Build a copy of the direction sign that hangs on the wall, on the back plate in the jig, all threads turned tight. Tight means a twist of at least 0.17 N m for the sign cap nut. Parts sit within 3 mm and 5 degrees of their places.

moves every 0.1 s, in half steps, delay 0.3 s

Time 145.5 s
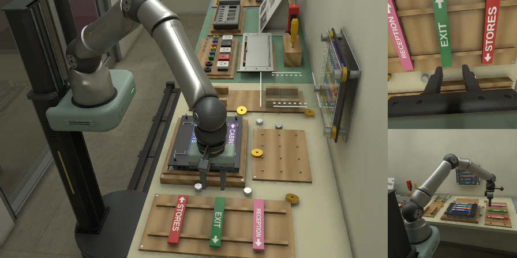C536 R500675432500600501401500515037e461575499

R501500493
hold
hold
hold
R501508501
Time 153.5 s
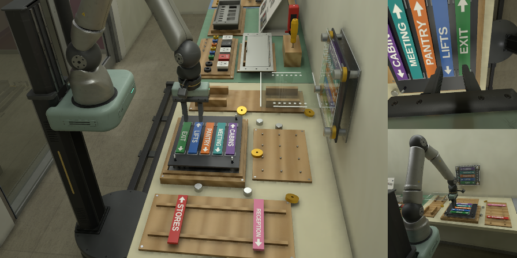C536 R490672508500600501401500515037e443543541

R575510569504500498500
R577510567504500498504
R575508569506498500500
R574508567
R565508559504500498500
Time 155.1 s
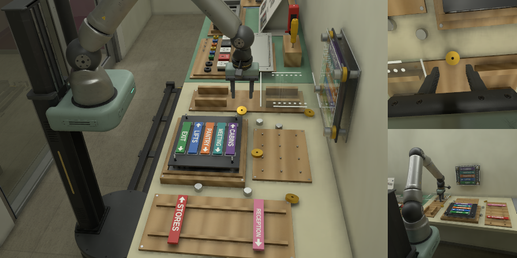C536 R531677545501600508401500514051e464559557

R500546506492500503500
R500540503
R500530500499500499500
R500522500
R500512500
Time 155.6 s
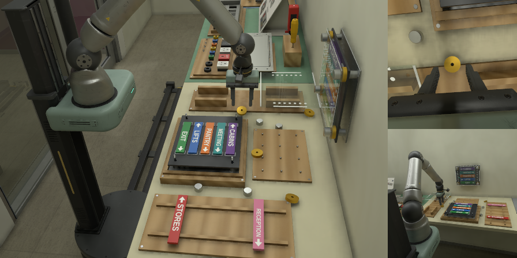C536 R531687546499600501401499515051e469565562

hold
hold
R499498501500500500492
hold
R500500500
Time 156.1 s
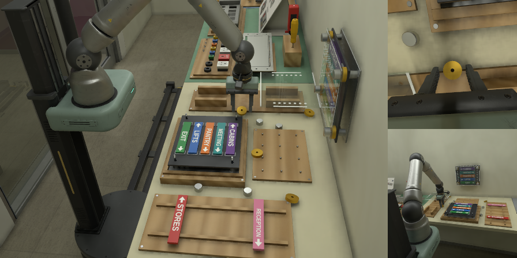C536 R531692545499600500401499515051e472567562

hold
R500500500500500500460
R500500500500500500460
R500500500500500500490
R500500500500500500490
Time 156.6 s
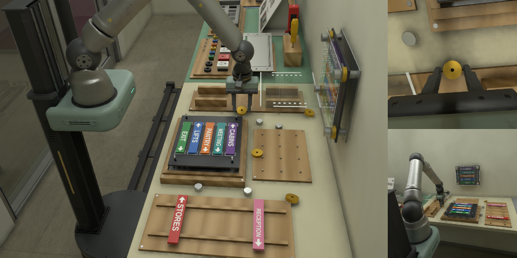C536 R531692546499600500401499515034e471567562

R500500500500500500490
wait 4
R500490500
R500476500
R500452500
R493436496499500501500
R464440480490500502500
R433456466485500502500
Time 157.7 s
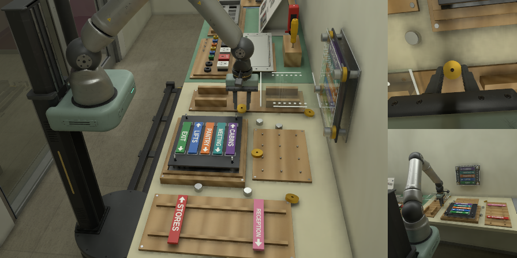C536 R531688546499600500401499515034e470566562

R416472459482500502500
R407486453480500504500
R404490453478500504500
R404490453478500504500
R407490453478500504500
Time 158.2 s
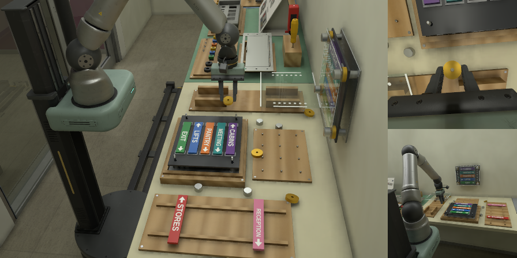C536 R516676538498599488401500515034e458554565

R409490455478500504500
R417490460480500504500
R429492465485500502500
R452494475489500501500
R472496486493500502500
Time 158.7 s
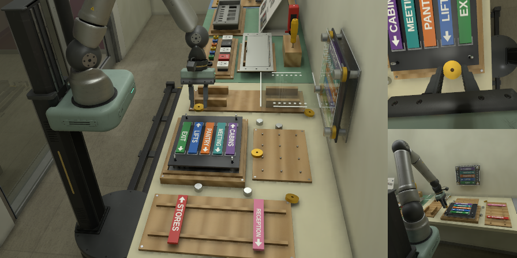C536 R490673525496595469401500515034e444547570

R487498494
hold
hold
hold
R501502501
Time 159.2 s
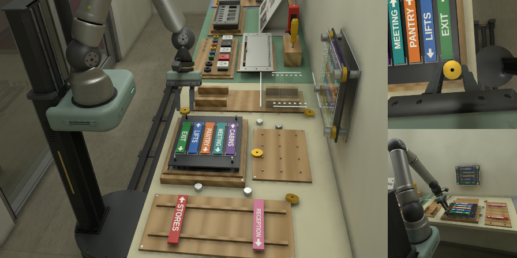C536 R480671521495592462401500515034e439545573

R502504504
R503504508
R503504511
R503506508
R502508504
R500510500
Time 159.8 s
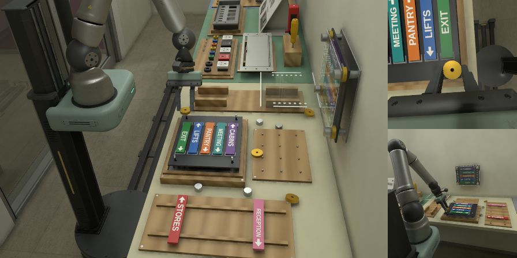C536 R481672522495592462401500515034e440545574

R500510500
R500510500
R500510500
R500508500
hold
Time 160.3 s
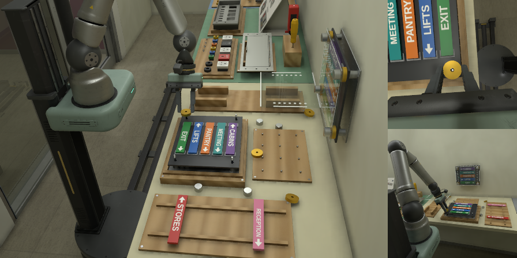C536 R481675523495592462401500515034e442547575

hold
R500506500
R500514500
R500516500
R500516500499500499510
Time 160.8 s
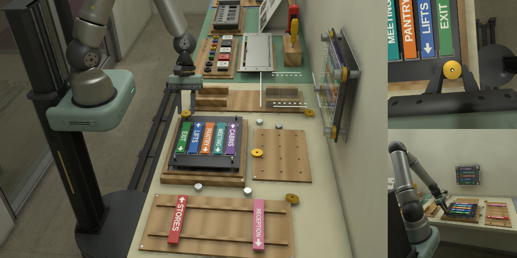C536 R481676523495592462401500515034e443547576

R500510500499502499509
hold
hold
R500498500
R500488500
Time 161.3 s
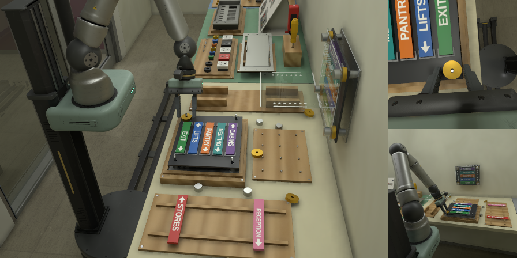C536 R481680523495592461401501516043e447550577

R501478501
R507462504501498501500
R517454508501496501500
R536468514503486506500
R551488522508474510500
R563500525510468512500
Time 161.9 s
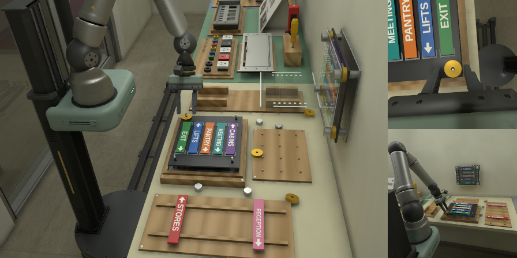C536 R482675523495592462401500515043e442547576

R566504528510468509500
R571506529510468509500
R571504529510468509500
R571504529509468508500
R571504529510468507500
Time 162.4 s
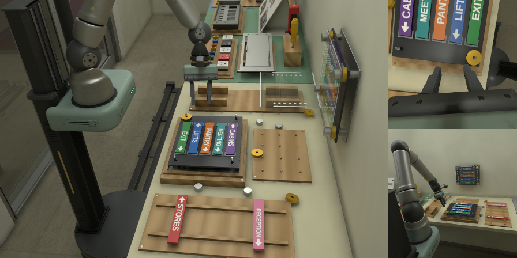C536 R496671529495594467401492491043e445547572

R571504529510468507500
R571504529510468507500
R569504531510468507500
R571504529509468505500
R571504529510468504500
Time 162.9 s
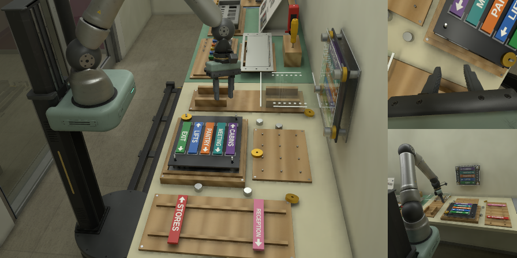C536 R516672537496597475409486460043e455553568

R571504529510466504500
R569504528510466504500
R569504531510468504500
R571504529509468502500
R571504529509466502503
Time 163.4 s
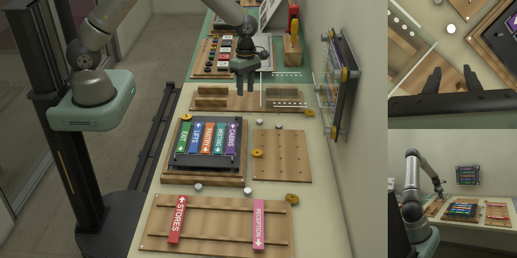C536 R536673546498598483427486433043e465561563

R571504529510466501500
R571504529508468500500
R571504529508468500500
R569504528508468500500
R561504526508470500500
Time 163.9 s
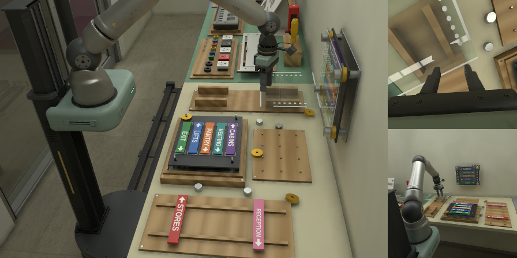C536 R556674554498600491453491412046e477573559

R551504522506476500500
R535502515504484498500
R520502508504490498500
R510498504
hold
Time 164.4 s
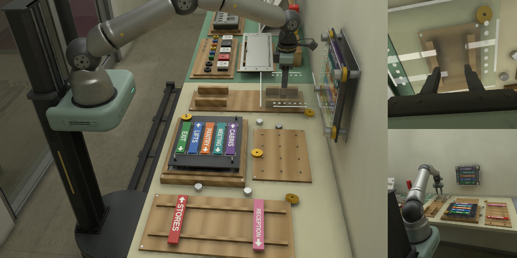C536 R573675561499600498480498402046e487591556

hold
hold
R500508500
R500516500
R499526501500498500500
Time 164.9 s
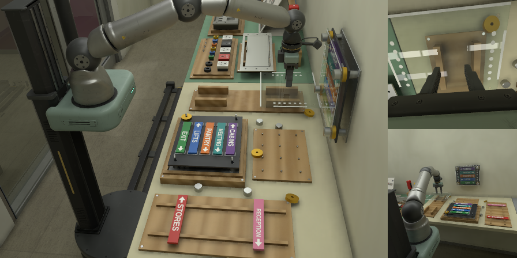C536 R576675562500600500485500401046e488595556

R499532501
R499530501
R500522500
R500516500
R500512500
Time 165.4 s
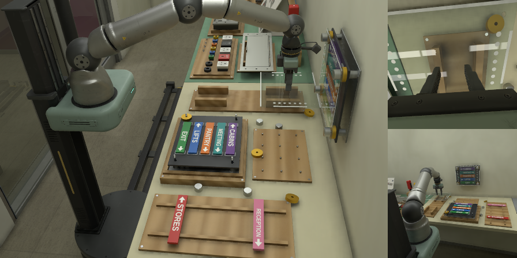C536 R576680563500600500485500401046e489597556

R500510500
hold
R491510498
R483510495
R474510493
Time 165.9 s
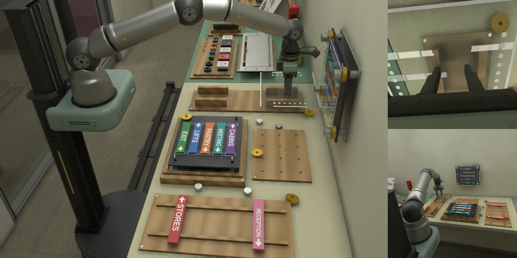C536 R576684563500600500485500401046e489598556

R471510490
R468510490
R468510490
R468510490
R467510489
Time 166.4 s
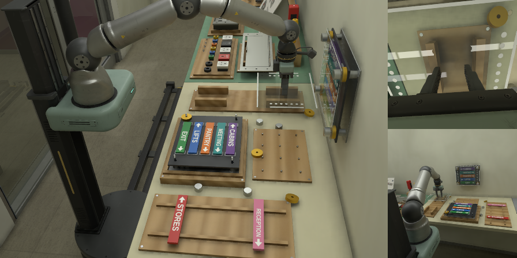C536 R572684562501600500485500401046e487592556

R468510490
R468510490
R471510493
R476510494
R484510496
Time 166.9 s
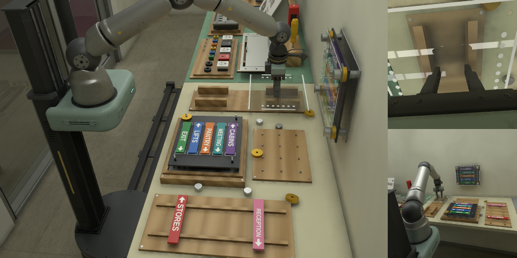C536 R564684559501600500485500401046e483583555

hold
R496510499
hold
R496508499
R496500499
R496490499
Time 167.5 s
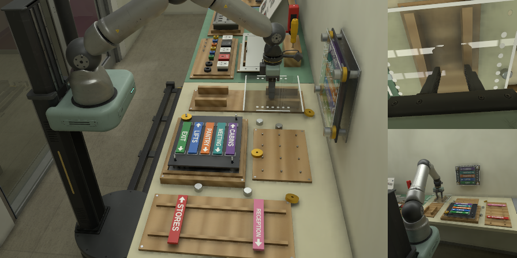C536 R560684558501600500485500401046e481580554

R501480499
R507478495
R523480483500500494500
R544482470501500487503
R562490456503502481500
R574496448503502479500
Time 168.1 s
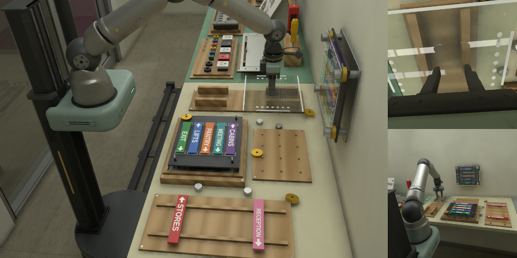C536 R560680557500600500485500401046e480578554

R580498445502502477500
R578496447502502477500
R569496452502502480500
R555498461502500483503
R537500474501500487500
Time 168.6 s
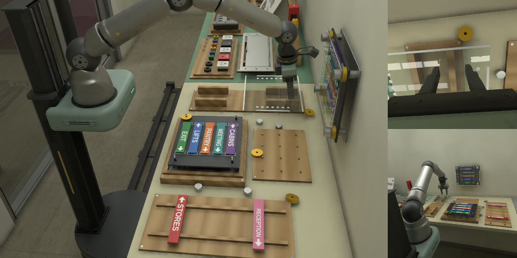C536 R577677545517599501484504401049e484584547

R523498483500502492500
R511500494
hold
hold
hold
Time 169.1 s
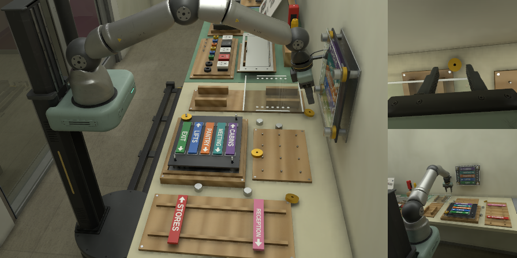C536 R590677536530595502484507402052e487592541

hold
hold
R500508500500498503500
R499520501502498507500
R496538502503500511500
R496550502503500514500
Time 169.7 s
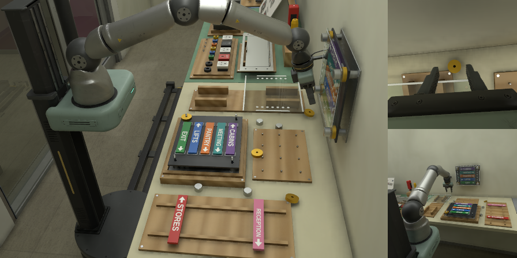C536 R591677536530595502484507402052e487593541

R499548501503498511500
R499540501
R499530499
R500522500
R500512500
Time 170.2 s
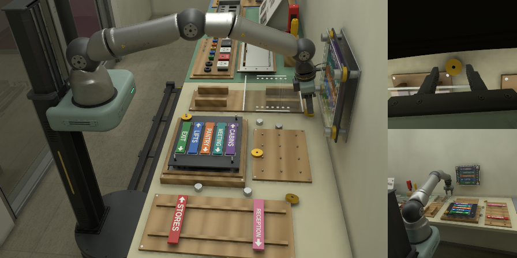C536 R590688536521598505485508402052e491605540

hold
hold
R500500500500500500492
hold
hold
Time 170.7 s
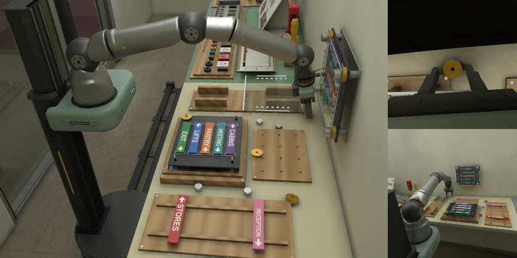C536 R590692536521598505485509402052e492607540

hold
R500500500500500500460
R500500500500500500460
R500500500500500500490
R500500500500500500490
R500500500500500500490
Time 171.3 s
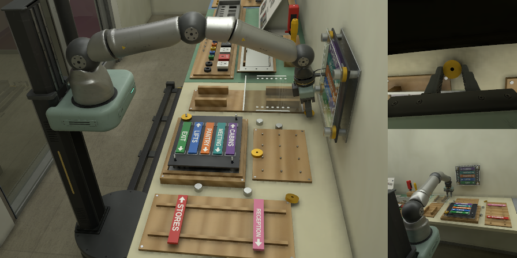C536 R590692536521598505485509402035e492607540

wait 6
R500488500
R500472500
R499448499
R490436496500502500500
R464444489496512499500
R437460480491520498500
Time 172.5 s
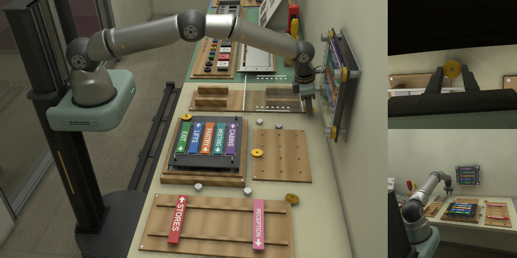C536 R590688536521598505485509402035e491606540

R415474474490526496500
R402486468491530495490
R398490466490530493490
R398490466490530493490
R398492469490530493500
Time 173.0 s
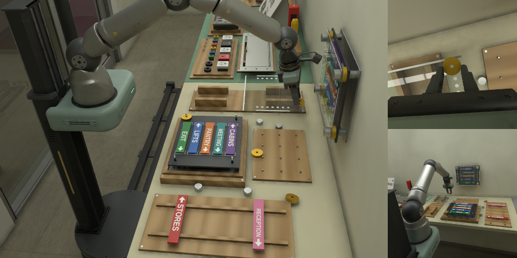C536 R575676531524597496469504405033e482581543

R397492468488530492500
R399490468490530491500
R401490469491530489500
R408492470491528489500
R420494475492524490500
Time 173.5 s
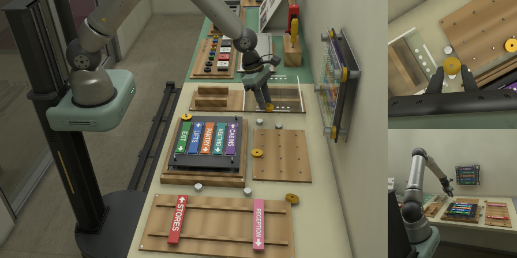C536 R546673522529593479443499418033e466560553

R443496483494518495500
R464496489496510496500
R484498494
hold
hold
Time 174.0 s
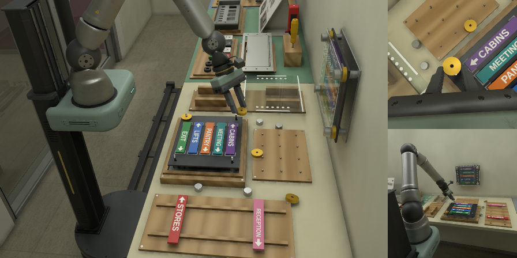C536 R525671516531589466426500433033e455552564

R499500501
R499500501500502500500
R497500503499502499500
R495500506497500497500
R493500507
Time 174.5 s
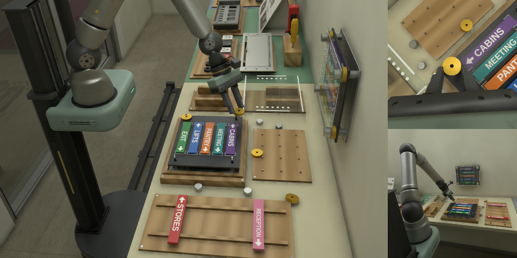C536 R524671515531588465426500433033e454551565

R496498507497500497500
R495500509496500499500
R493500510496500499500
R495500509497500497500
R496502504
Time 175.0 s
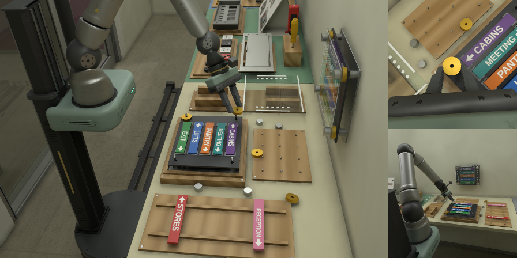C536 R522671517533587463425500434033e453552569

R499506501499500499500
R500510500
R499512501
R500510500
R500510500
